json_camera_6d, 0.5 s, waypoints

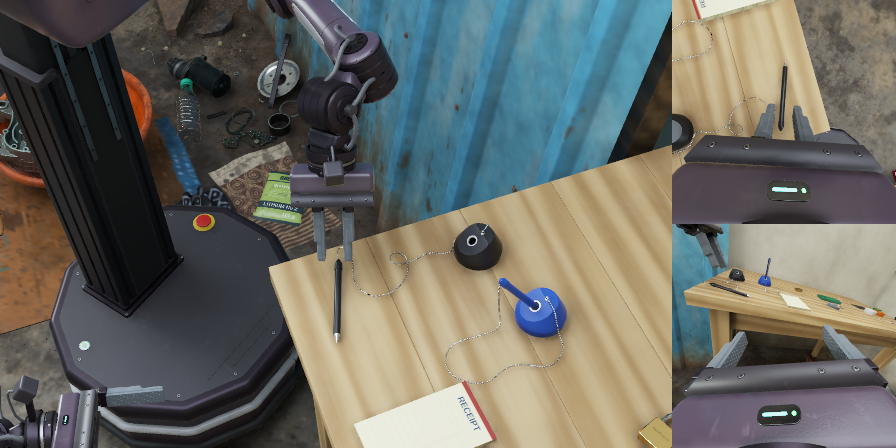R -232 257 1315, 99 -8 9, 12 52 -84, 110. L -2 37 1426, 3 92 38, -100 1 6, 25. Camera 1223, -5 -61 -79
{"right": {"position": [-0.232, 0.257, 1.315], "rotation": [-0.025, -0.849, -0.528, 0.119, 0.522, -0.845], "gripper": 0.110}, "left": {"position": [-0.002, 0.037, 1.426], "rotation": [-0.047, 0.382, -0.923, -0.998, 0.011, 0.056], "gripper": 0.025}}

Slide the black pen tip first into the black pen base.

{"right": {"position": [-0.232, 0.257, 1.315], "rotation": [-0.025, -0.850, -0.527, 0.119, 0.521, -0.845], "gripper": 0.110}, "left": {"position": [0.003, 0.080, 1.456], "rotation": [-0.042, 0.381, -0.924, -0.998, 0.018, 0.052], "gripper": 0.025}}
